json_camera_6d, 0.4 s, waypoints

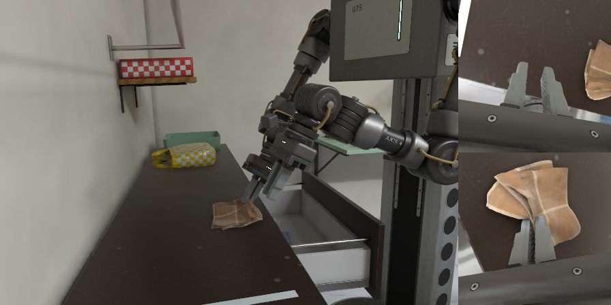R 51 134 891, -49 87 -7, -84 -49 -21, 4. L 88 83 676, -43 89 13, -21 -23 95, 18. Base. Camera 1162, -4 -98 -20
{"right": {"position": [0.051, 0.134, 0.891], "rotation": [0.215, 0.048, -0.976, -0.844, -0.493, -0.210], "gripper": 0.004}, "left": {"position": [0.088, 0.083, 0.676], "rotation": [-0.878, -0.385, -0.285, -0.206, -0.234, 0.950], "gripper": 0.018}, "base": [0.000, 0.000, 0.000]}

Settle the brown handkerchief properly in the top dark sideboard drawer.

{"right": {"position": [0.064, 0.143, 0.895], "rotation": [0.209, 0.043, -0.977, -0.861, -0.466, -0.205], "gripper": 0.004}, "left": {"position": [0.088, 0.084, 0.676], "rotation": [-0.878, -0.385, -0.285, -0.206, -0.234, 0.950], "gripper": 0.018}, "base": [0.000, 0.000, 0.000]}
